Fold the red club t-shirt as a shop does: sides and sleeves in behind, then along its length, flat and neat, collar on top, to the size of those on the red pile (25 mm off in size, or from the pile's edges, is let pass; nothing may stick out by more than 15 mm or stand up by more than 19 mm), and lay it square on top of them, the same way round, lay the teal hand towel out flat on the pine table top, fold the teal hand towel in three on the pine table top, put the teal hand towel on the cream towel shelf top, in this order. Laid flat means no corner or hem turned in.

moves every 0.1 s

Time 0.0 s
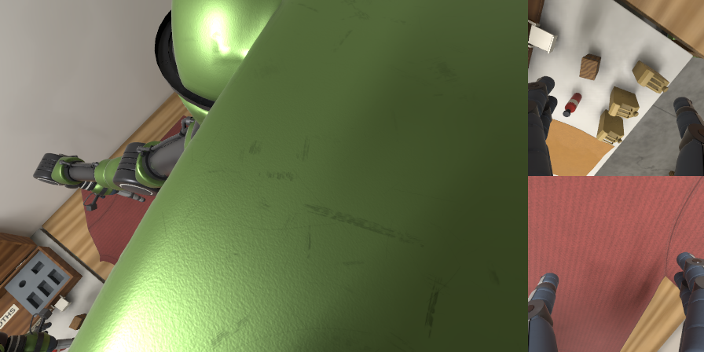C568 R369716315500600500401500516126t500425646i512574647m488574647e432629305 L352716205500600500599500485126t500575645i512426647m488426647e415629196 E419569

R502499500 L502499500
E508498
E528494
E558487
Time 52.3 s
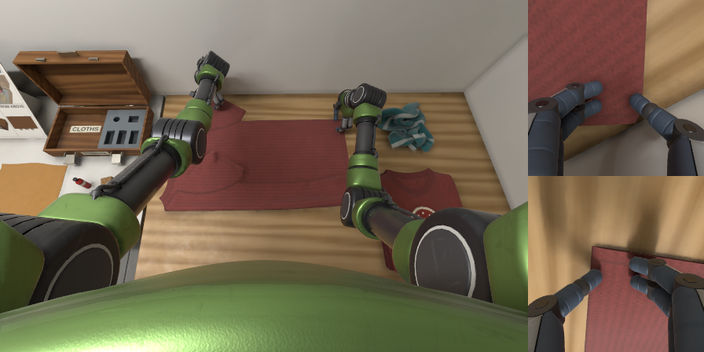C568 R573704391500600500527500404030t500476646i512523646m488523647e562648288 L446703415500600500423500564030t500524646i512477647m488477646e452622321 E500568

hold
hold
R499501500499500500500 L500501498499500499500
R499503500498500500500 L500503499
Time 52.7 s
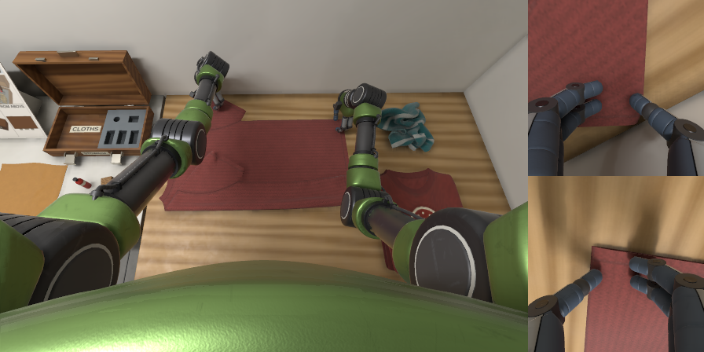C568 R573704391500600499527499404030t500476646i512523646m488523647e562648288 L446704415500600500423501564030t500524646i512477647m488477646e451623321 E500568

R499504500497500499500 L499504499498500498500
R499504499 L499504499498500498500
R499503499
hold
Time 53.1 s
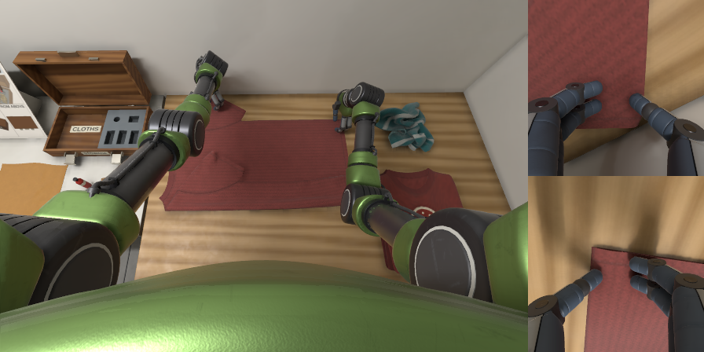C568 R573705391501600498527497404030t500476645i512523646m488523647e562647290 L446705415502600498423503563029t500524645i512477647m488477646e451619324 E500568

L500501497t500501500
R499502498499500500500
Lm500499500
hold
Rt500504500i500497500m500496500 Lt500497500i500504500m500503500
R500502497i500496500m500495500 L501501497t500496500i500505500m500504500
R500502496t500505500i500496500m500495500 L502501496t500496500
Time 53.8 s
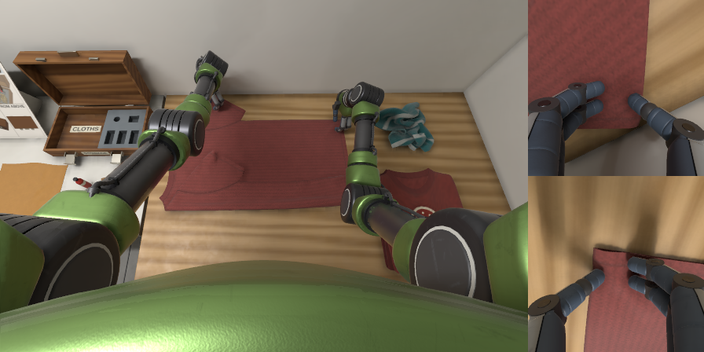C568 R573705391501600497527497404024t500479645i512521646m488520647e562647290 L446705415502600498423503563024t500521645i512480647m488479646e451619324 E500568

R501502495t500504500i500496500m500495500 L502501495t500496500i500505500m500504500
R501502494t500504500i500496500m500495500 L502501495t500496500i500505500m500504500
R501502494t500504500i500496500m500495500 L502501495t500496500i500505500m500504500
R501502494t500504500i500496500m500495500 L503501495t500496500i500505500m500504500
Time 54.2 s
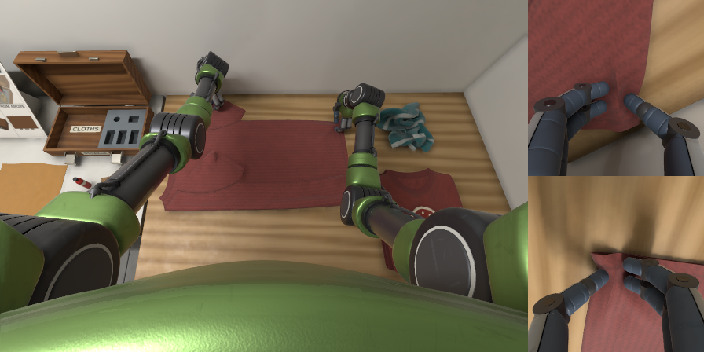C568 R573705390501600497527497404014t500484645i512516646m488515647e562647289 L447705415502600498423503563015t500517645i512485646m488484646e451620323 E500568

R501502495t500504501i500496501m500495500 L503501495t500496500i500505500m500504500
R501502495t500504501i500496501m500495500 L503501495t500496500i500505500m500504500
R501502495t500504500i500496500m500495500 L502501495t500496500i500505500
R501502495t500505500i500495500m500494500 L502501495t500496500i500505500m500503500
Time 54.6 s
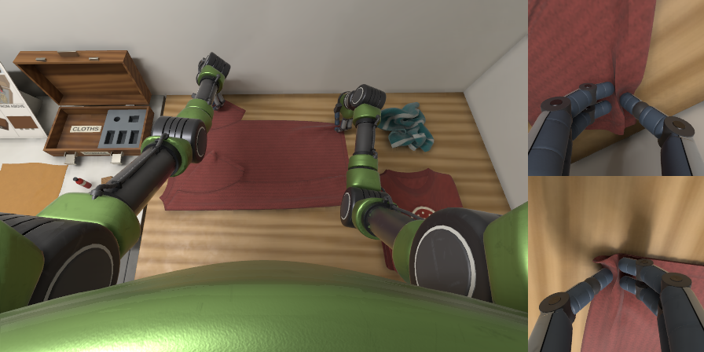C568 R574705389501600497527497404005t500488646i512511647m488510647e562648288 L448705414502600498423503563006t500512645i512490646m488489646e452622322 E500568

Rt500505500i500495500m500494500 Lt500496500i500505500m500503501
R500502497t500505500i500495500m500494500 L501501497t500496500i500505500m500503501
Rt500506500i500495500m500493499 Lt500496500i500505500m500504500
Rt500501499i500494500m500497499 Lt500495500i500505500m500505500
